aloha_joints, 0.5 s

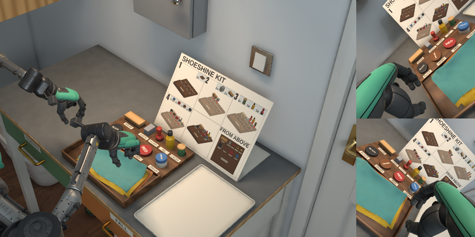R joints 42 84 -32 126 69 -61 31, 466 -291 166, 1 -1 -100, 98 21 1, 31, tips 15 24 124, 23 70 126, 6 70 125, -10 40 66, -21 39 60. L joints 89 28 -82 117 49 -92 80, 457 -17 166, 0 1 -100, -100 9 0, 32, tips 15 -24 124, 23 -70 125, 6 -71 125, -10 -40 66, -22 -39 60. Torso joints 241. Base. Camera -87 -1133 1172, 52 56 -65, 74 -68 1
[1.552, 0.482, -1.427, 2.042, 0.849, -1.609, 1.401, 0.33, 0.015, -0.024, 0.124, 0.023, -0.070, 0.125, 0.006, -0.071, 0.125, -0.010, -0.040, 0.066, -0.022, -0.039, 0.060, 0.727, 1.474, -0.564, 2.203, 1.204, -1.072, 0.537, 0.33, 0.015, 0.024, 0.124, 0.023, 0.070, 0.126, 0.006, 0.070, 0.125, -0.010, 0.040, 0.066, -0.021, 0.039, 0.060, 0.241, 0.000, 0.000, 0.000]

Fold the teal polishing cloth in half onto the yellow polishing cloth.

[1.546, 0.564, -1.407, 2.115, 0.864, -1.612, 1.387, 0.96, 0.015, 0.009, 0.124, 0.023, -0.102, 0.126, 0.006, -0.104, 0.125, -0.010, -0.040, 0.066, -0.021, -0.039, 0.059, 0.750, 1.420, -0.560, 2.256, 1.156, -1.148, 0.603, 0.98, 0.015, -0.009, 0.124, 0.024, 0.104, 0.125, 0.006, 0.104, 0.126, -0.010, 0.040, 0.066, -0.021, 0.039, 0.059, 0.241, 0.000, 0.000, 0.000]
